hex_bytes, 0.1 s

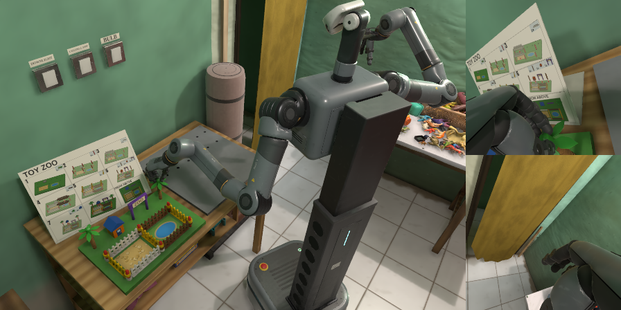R 617 622 1475, 1 100 0, -9 0 100, 96, tips 17 -13 122, 29 106 123, 6 107 125, -18 107 121. L -277 969 1012, -5 100 1, 99 5 -16, 8, tips 17 -35 123, 24 -58 125, 6 -60 124, -14 -43 56. Base. Camera 1107, 2 64 77, 100 -3 0

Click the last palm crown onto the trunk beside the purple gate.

8008008008008008000008008008008008008008008008008008008007FF800818800800800FFF8027EF7F4800800800800800800800800800800800800
